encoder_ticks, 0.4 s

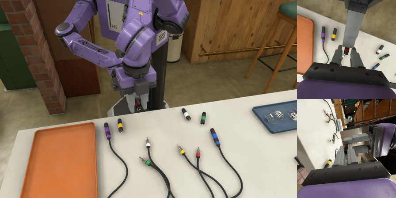R joints 75 -12 92 73 -24 36 -10, 521 341 90, 59 81 -1, 1 0 100, 12. L joints 145 -10 -31 84 50 -84 48, 540 366 96, 0 0 -100, -81 58 0, 28. Torso joints 603. Camera 898 625 524, -63 -39 -67, -54 84 1
2900,1913,3093,2877,1780,2452,1935,12,3698,1932,1696,3004,2621,1091,2590,28,603

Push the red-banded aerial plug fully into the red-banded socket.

2900,1911,3093,2873,1780,2450,1936,0,3658,1983,1682,2923,2612,1067,2588,28,603
